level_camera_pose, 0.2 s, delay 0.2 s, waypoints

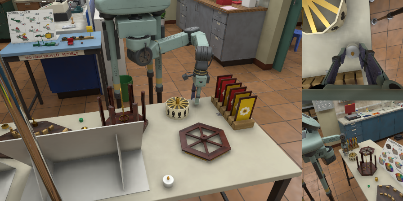R 216 607 945, -5 100 0, 1 0 100, 36. Base. Camera 644, -2 54 84, 100 3 0
R554652486495600500501500600036 B500500500

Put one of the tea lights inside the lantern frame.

R547635484495600499476500597032 B499500500
